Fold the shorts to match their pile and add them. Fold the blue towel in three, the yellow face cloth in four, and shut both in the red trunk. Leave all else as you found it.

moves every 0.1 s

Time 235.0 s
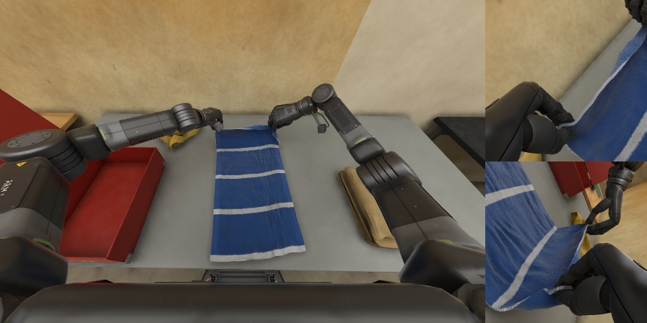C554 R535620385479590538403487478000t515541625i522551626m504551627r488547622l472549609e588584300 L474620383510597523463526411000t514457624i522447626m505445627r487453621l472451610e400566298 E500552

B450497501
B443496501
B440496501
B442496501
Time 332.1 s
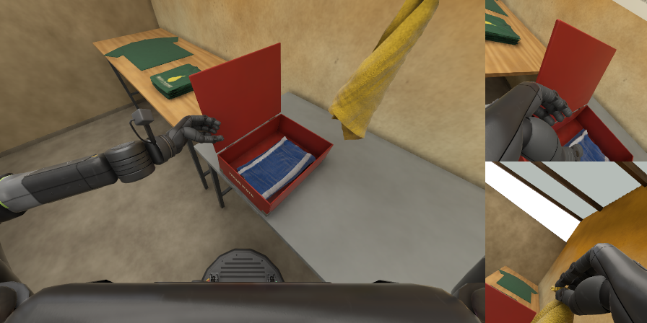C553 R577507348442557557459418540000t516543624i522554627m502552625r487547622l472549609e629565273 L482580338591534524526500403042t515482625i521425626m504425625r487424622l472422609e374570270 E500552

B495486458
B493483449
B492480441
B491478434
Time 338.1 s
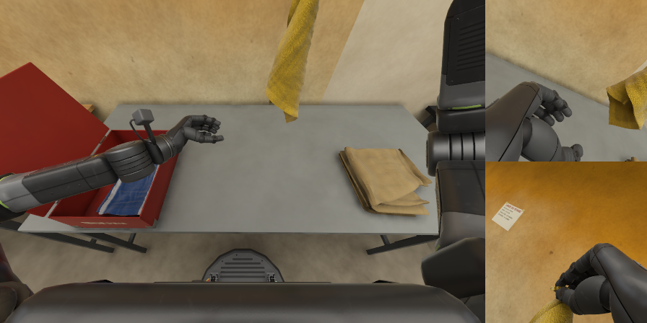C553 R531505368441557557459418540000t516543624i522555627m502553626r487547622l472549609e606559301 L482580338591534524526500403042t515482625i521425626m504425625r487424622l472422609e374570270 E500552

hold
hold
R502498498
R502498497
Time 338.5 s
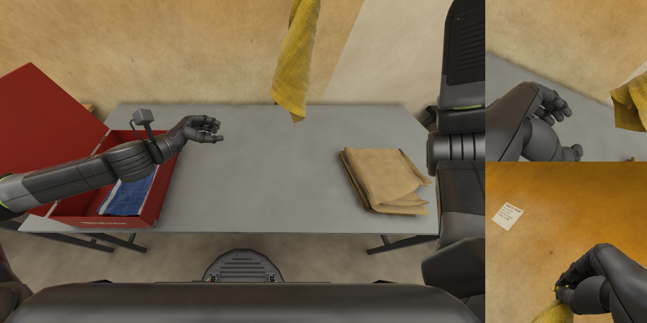C553 R532505368441557557459418540000t516543624i522555627m502553626r487547622l472549609e606559300 L482580338591534524526500403042t515482625i521425626m504425625r487424622l472422609e374570270 E500552

hold
hold
hold
hold
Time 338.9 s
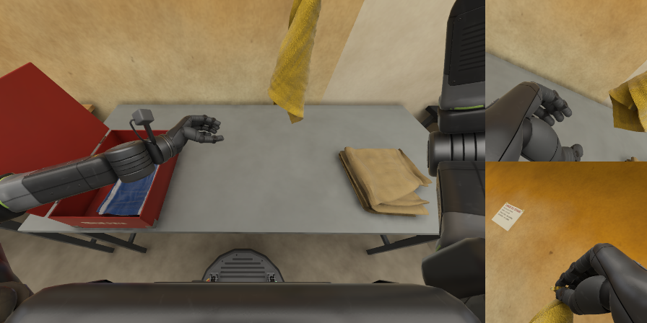C553 R532505368441557558459418540000t516543624i522555627m502553626r487547622l472549609e606559300 L482580338591534525526500403042t515482625i521425626m504425625r487424622l472422609e374570270 E500552

hold
hold
hold
hold
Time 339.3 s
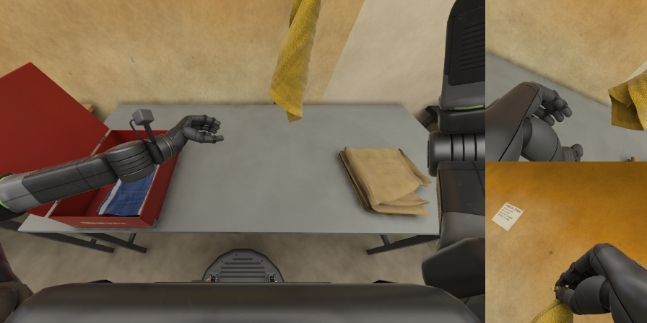C553 R532505368441557557459418540000t516543624i522555627m502553626r487547622l472549609e606559300 L482580338591534524526500403042t515482625i521425626m504425625r487424622l472422609e374570270 E500552

hold
hold
hold
hold
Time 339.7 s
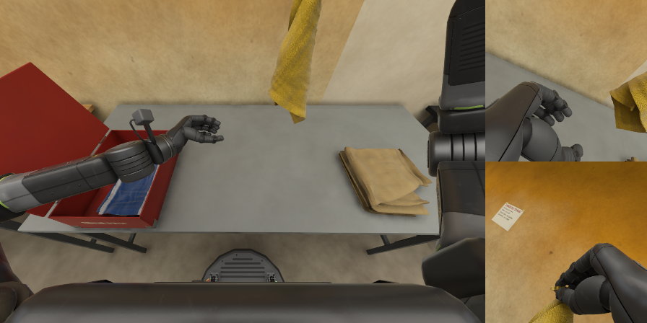C553 R532505368441557557459418540000t516543624i522555627m502553626r487547622l472549609e606559300 L482580338591534524526500403042t515482625i521425626m504425625r487424622l472422609e374570270 E500552

hold
hold
hold
hold
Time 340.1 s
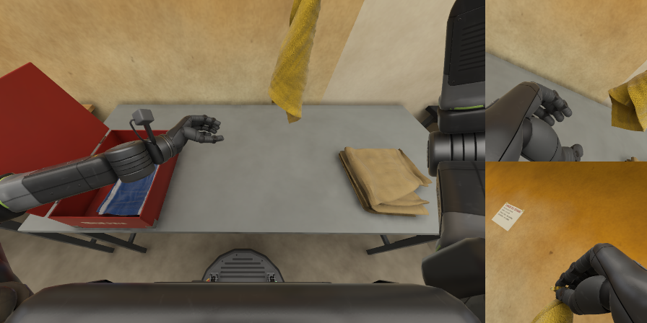C553 R532505368441557557459418540000t516543624i522555627m502553626r487547622l472549609e606559300 L482580338591534524526500403042t515482625i521425626m504425625r487424622l472422609e374570270 E500552

hold
hold
hold
hold
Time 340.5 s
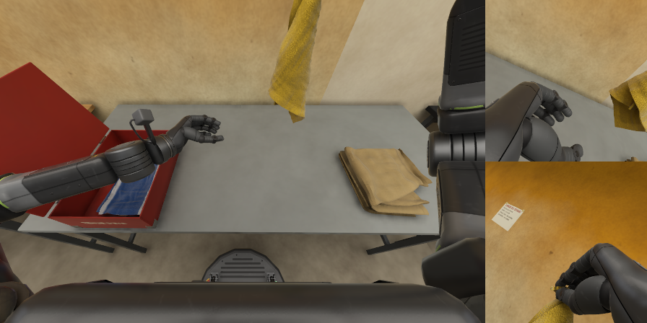C553 R532505368441557557459418540000t516543624i522555627m502553626r487547622l472549609e606559300 L482580338591534524526500403042t515482625i521425626m504425625r487424622l472422609e374570270 E500552

hold
hold
hold
hold
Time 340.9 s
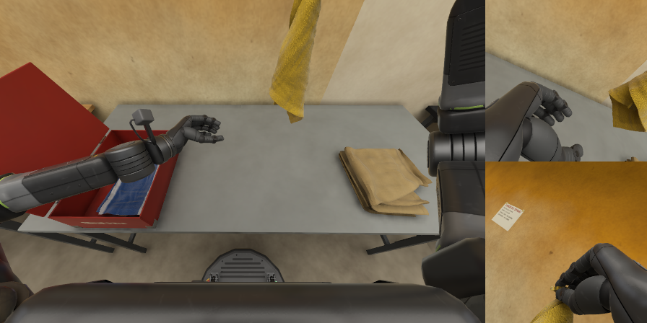C553 R532505368441557557459418540000t516543624i522555627m502553626r487547622l472549609e606559300 L482580338591534524526500403042t515482625i521425626m504425625r487424622l472422609e374570270 E500552

hold
hold
hold
hold
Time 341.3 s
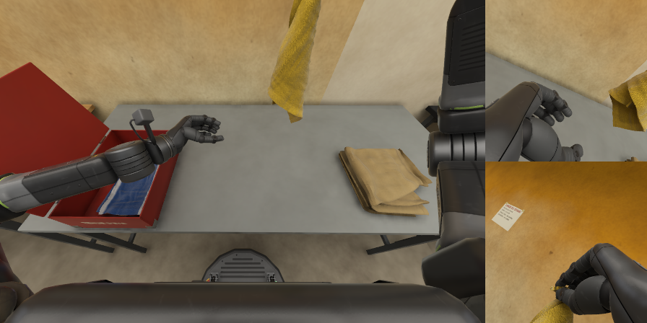C553 R532505368441557557459418540000t516543624i522555627m502553626r487547622l472549609e606559300 L482580338591534524526500403042t515482625i521425626m504425625r487424622l472422609e374570270 E500552

hold
hold
hold
hold
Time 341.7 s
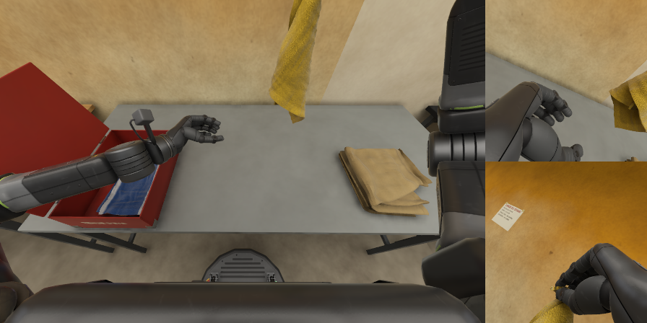C553 R532505368441557557459418540000t516543624i522555627m502553626r487547622l472549609e606559300 L482580338591534524526500403042t515482625i521425626m504425625r487424622l472422609e374570270 E500552

hold
hold
hold
hold
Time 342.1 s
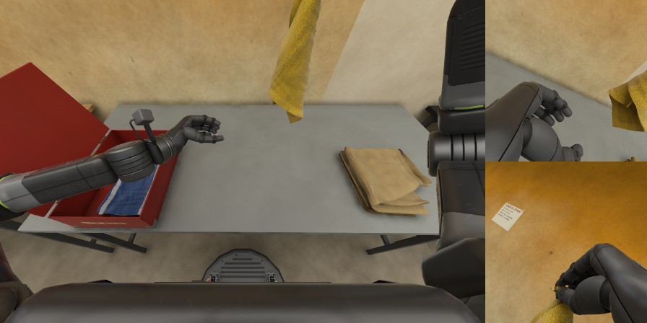C553 R532505368441557557459418540000t516543624i522555627m502553626r487547622l472549609e606559300 L482580338591534524526500403042t515482625i521425626m504425625r487424622l472422609e374570270 E500552

hold
hold
hold
hold
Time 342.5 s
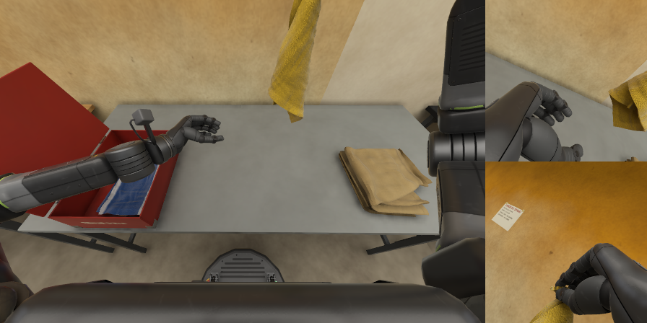C553 R532505368441557557459418540000t516543624i522555627m502553626r487547622l472549609e606559300 L482580338591534524526500403042t515482625i521425626m504425625r487424622l472422609e374570270 E500552

hold
hold
hold
R500500499497501500500
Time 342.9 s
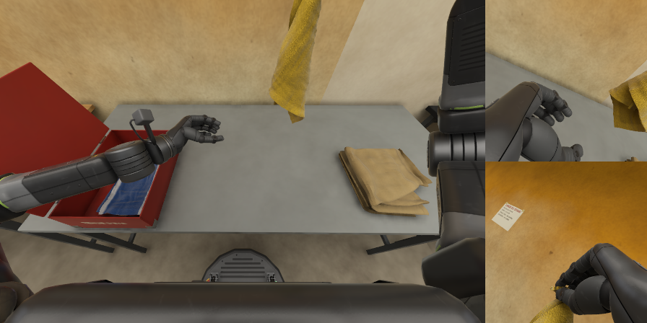C553 R532505368441557557459418540000t516543624i522555627m502553626r487547622l472549609e606559300 L482580338591534524526500403042t515482625i521425626m504425625r487424622l472422609e374570270 E500552

R500500499493502502500
R500500499490503503500
R500501498488504503500
R500502498488504503500
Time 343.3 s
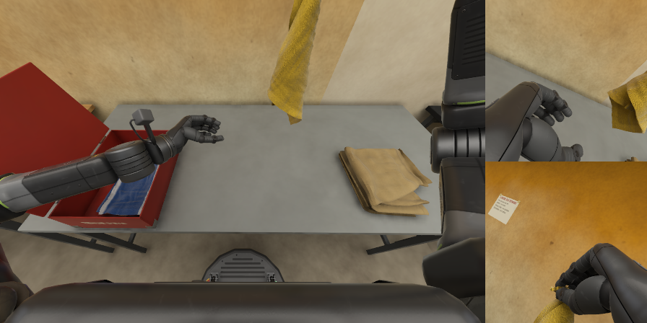C553 R532506367442563551465424554000t516543624i522555627m502553626r487547622l472549609e606557301 L482580338591534525526500403042t515482625i521425626m504425625r487424622l472422609e374570270 E500552

R500502498487504504500
R500502499487504504500e501490500
R500501499487504504500
R501501499487504503500
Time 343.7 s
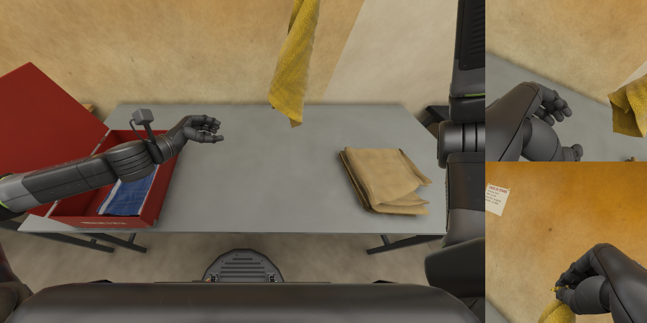C553 R532508367441569541472434570000t516544624i522555627m502553625r487547622l472549609e606553301 L482580338591534524526500403042t515482625i521425626m504425625r487424622l472422609e374570270 E500552

R500502499488504503500
R500502499488504504500
R500502499487504504500
R500502498487503504500
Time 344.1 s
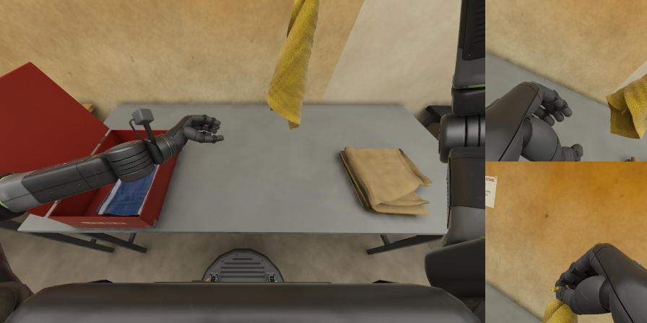C553 R532509367439572533479445581000t516544624i522555627m502553625r487547622l472549609e604550302 L482580338591534524526500403042t515482625i521425626m504425625r487424622l472422609e374570270 E500552

R499502498487503503500
R500502499487504503500
R500501499488504504500
R500502499488504504500
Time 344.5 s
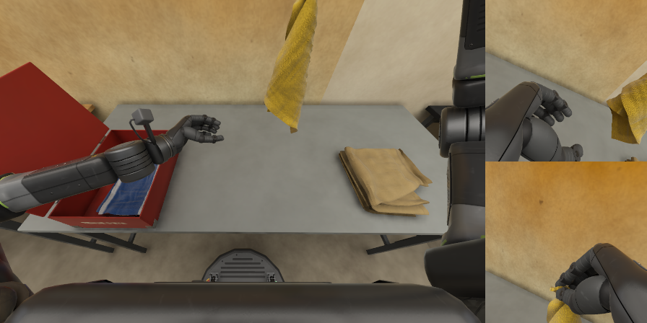C553 R531510366436574521486462592000t516544624i522555627m502553625r487547622l472549609e603547303 L482580338591534525526500403042t515482625i521425626m504425625r487424622l472422609e374570270 E500552

R500502499487504503500
R500503499487504503500
R500503499487504504500
R500502498487503504500
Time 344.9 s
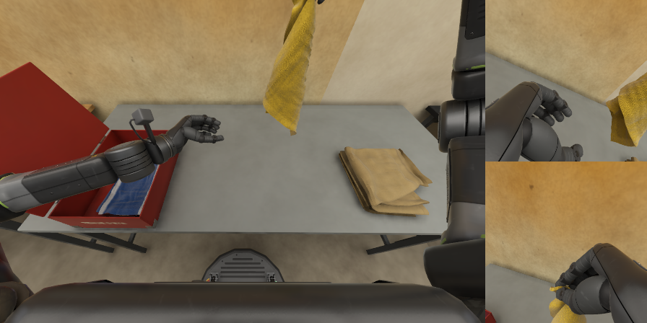C553 R531512366434574512493478597000t516544624i522555627m502553625r487547622l472549609e601545304 L482580338591534525526500403042t515482625i521425626m504425625r487424622l472422609e374570270 E500552

R501502498488503504500
R501502499489503503500
R500502499490503503500
R500501498491503502500
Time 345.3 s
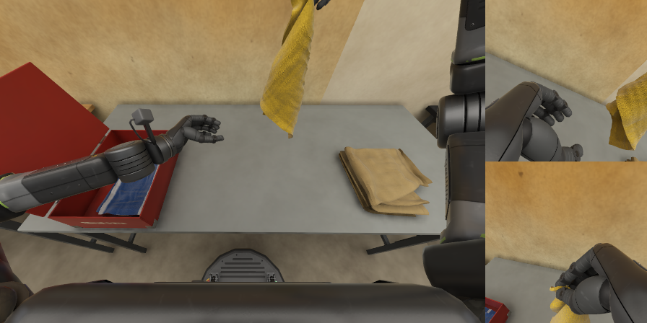C553 R531513366430571502498496600000t516544624i522555627m502553625r487547622l472549609e599543305 L482580338591534524526500403042t515482625i521425626m504425625r487424622l472422609e374570270 E500552

R500501498493502502500
hold
hold
hold
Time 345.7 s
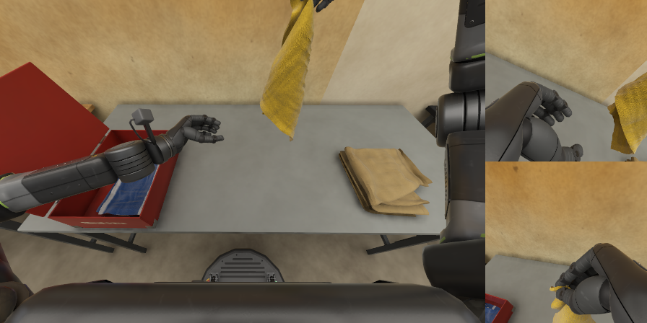C553 R531514366429571499499500600000t516544624i522555627m502553625r487547622l472549609e598542305 L482580338591534524526500403042t515482625i521425626m504425625r487424622l472422609e374570270 E500552

hold
hold
hold
hold
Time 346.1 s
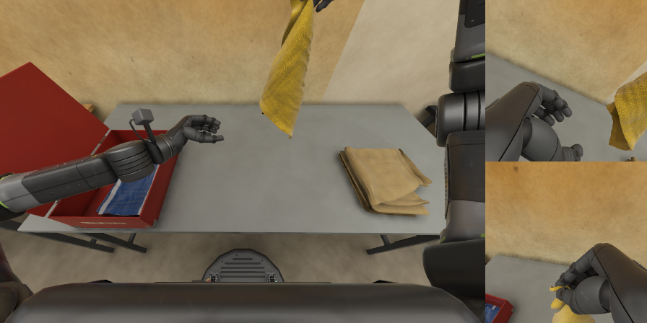C553 R531514366429571499499500600000t516544624i522555627m502553625r487547622l472549609e598542306 L482580338591534524526500403042t515482625i521425626m504425625r487424622l472422609e374570270 E500552

hold
hold
hold
hold
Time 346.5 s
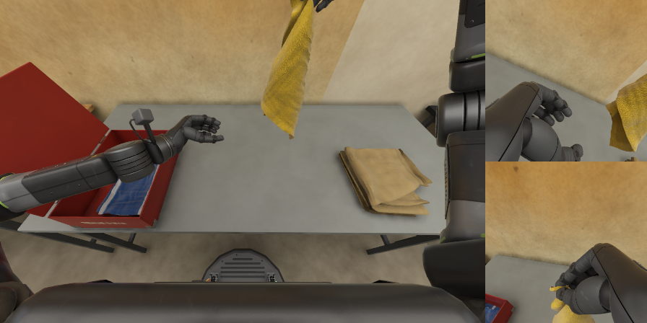C553 R531514366429571499499500600000t516544624i522555627m502553625r487547622l472549609e598542305 L482580338591534524526500403042t515482625i521425626m504425625r487424622l472422609e374570270 E500552

hold
hold
hold
hold
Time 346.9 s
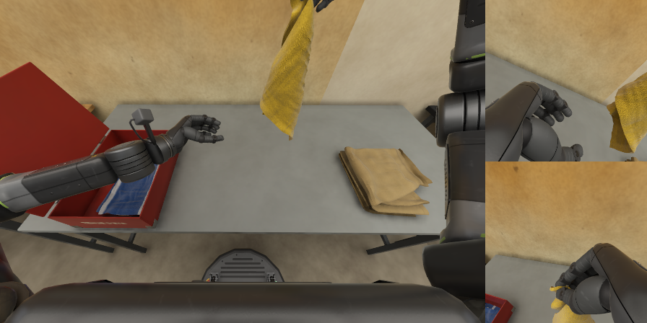C553 R531514366429571499499500600000t516544624i522555627m502553625r487547622l472549609e598542305 L482580338591534524526500403042t515482625i521425626m504425625r487424622l472422609e374570270 E500552

hold
hold
hold
hold
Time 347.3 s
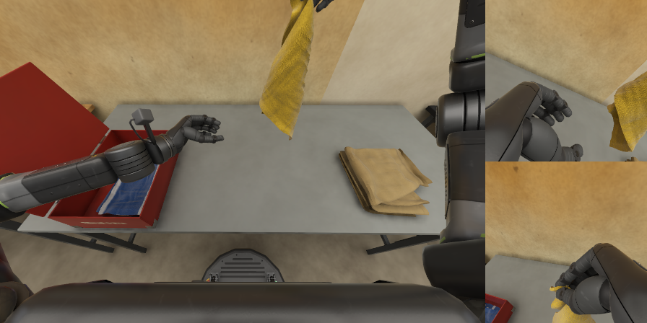C553 R531514366429571499499500600000t516544624i522555627m502553625r487547622l472549609e598542305 L482580338591534524526500403042t515482625i521425626m504425625r487424622l472422609e374570270 E500552

hold
hold
hold
hold
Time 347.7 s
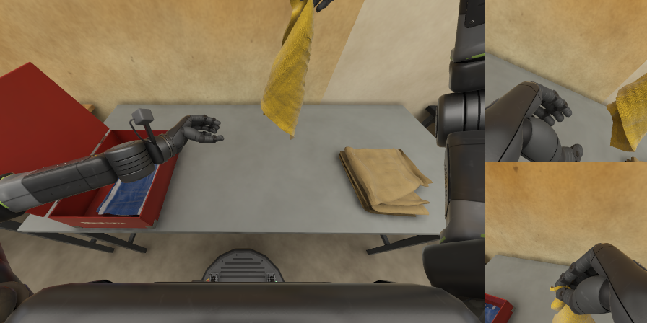C553 R531514366429571499499500600000t516544624i522555627m502553625r487547622l472549609e598542305 L482580338591534524526500403042t515482625i521425626m504425625r487424622l472422609e374570270 E500552

hold
hold
hold
hold
